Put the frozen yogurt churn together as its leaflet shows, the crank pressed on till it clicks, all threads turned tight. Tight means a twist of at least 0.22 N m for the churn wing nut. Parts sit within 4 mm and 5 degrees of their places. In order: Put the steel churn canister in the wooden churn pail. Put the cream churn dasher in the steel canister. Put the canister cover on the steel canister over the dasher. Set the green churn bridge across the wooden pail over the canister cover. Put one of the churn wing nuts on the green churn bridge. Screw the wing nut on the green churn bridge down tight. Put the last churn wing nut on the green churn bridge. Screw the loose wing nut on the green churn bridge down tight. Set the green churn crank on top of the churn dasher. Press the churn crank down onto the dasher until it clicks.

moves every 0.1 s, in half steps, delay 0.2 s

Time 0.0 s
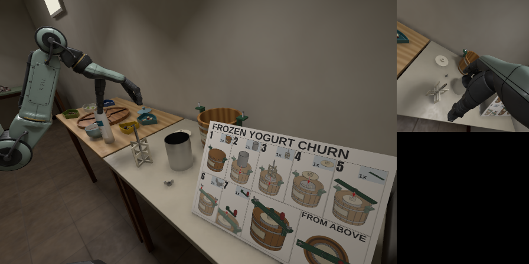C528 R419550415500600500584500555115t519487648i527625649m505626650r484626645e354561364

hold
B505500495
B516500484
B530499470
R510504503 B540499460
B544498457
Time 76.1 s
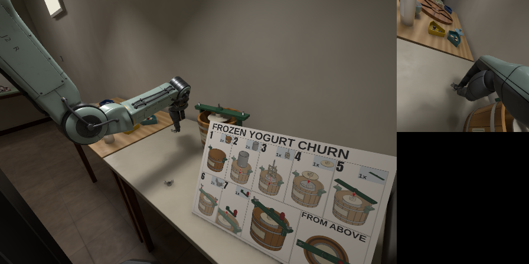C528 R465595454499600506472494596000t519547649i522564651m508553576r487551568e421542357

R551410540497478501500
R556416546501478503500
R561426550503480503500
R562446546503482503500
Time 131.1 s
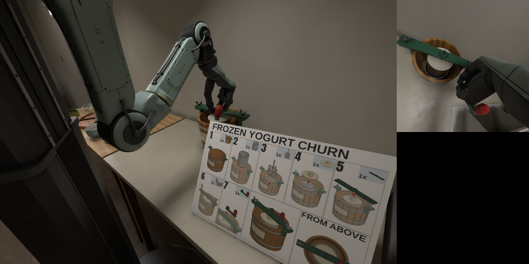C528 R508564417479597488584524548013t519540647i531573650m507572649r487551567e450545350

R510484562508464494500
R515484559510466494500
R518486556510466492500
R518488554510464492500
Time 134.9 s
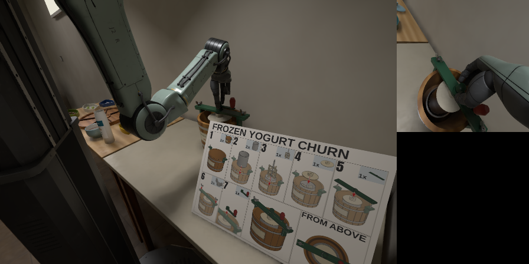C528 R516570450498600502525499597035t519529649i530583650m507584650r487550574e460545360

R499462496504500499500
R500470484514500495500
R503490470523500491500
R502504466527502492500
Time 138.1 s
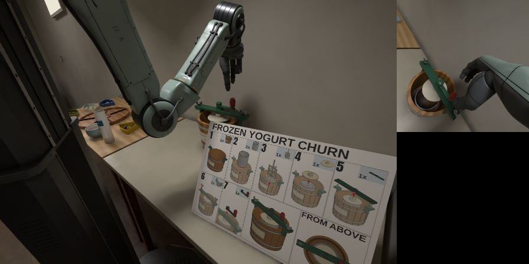C528 R527544437502600508525491596060t519516649i531596650m508595650r487548579e466544362

R499498498498500500500
hold
hold
hold
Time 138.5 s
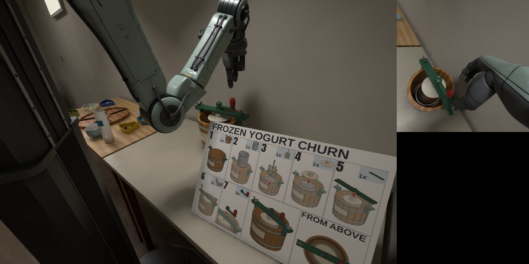C528 R529542435501600505525495597060t519516649i531595650m508595650r487548579e471542365

hold
hold
hold
hold
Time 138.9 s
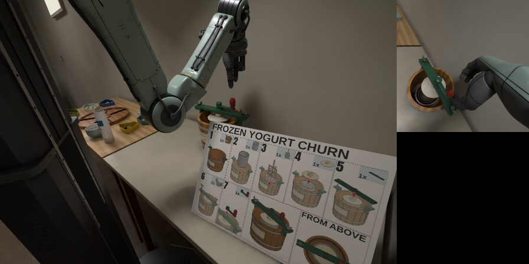C528 R529543436501600505525495597060t519516649i531595650m508595650r487548579e471542365

hold
hold
hold
hold
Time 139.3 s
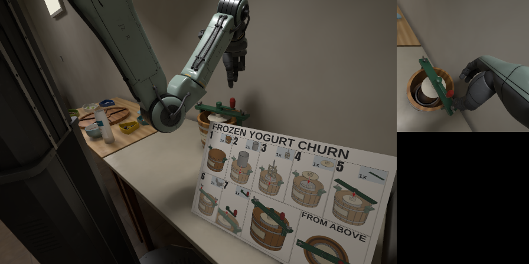C528 R529543436501600505525495597060t519516649i531595650m508595650r487548579e471542365

hold
hold
hold
hold
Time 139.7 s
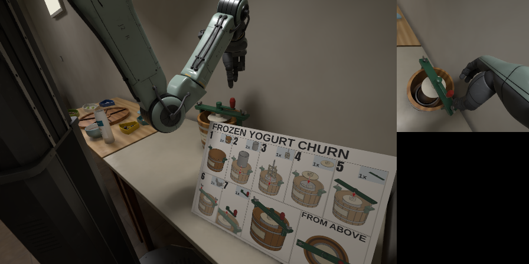C528 R529542436501600505525495597060t519516649i531595650m508595650r487548579e471542365

hold
hold
hold
hold
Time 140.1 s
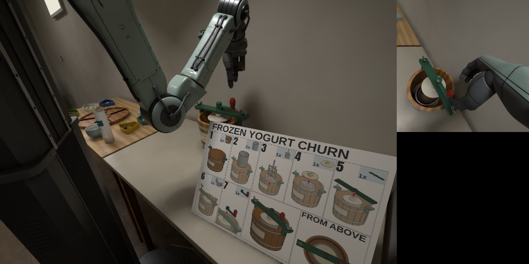C528 R529543436501600505525495597060t519516649i531595650m508595650r487548579e471542365

done
